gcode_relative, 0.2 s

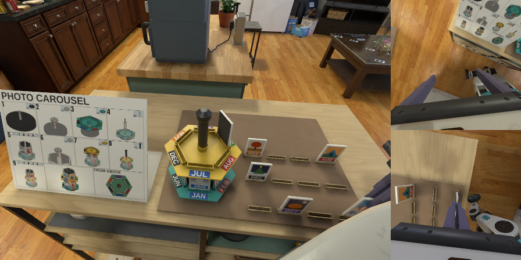R 148 -498 919, 0 0 -100, -84 54 0, 5. L 403 362 1175, 0 0 -100, 0 -100 0, 128. Base. Head -26 44. Camera 144 -36 1349, 65 -32 -69, -44 -90 0

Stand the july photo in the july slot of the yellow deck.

T1 G91 G1 X10.1 Y14.3 Z33.5 A0.0 B0.0 C0.0 S0.0
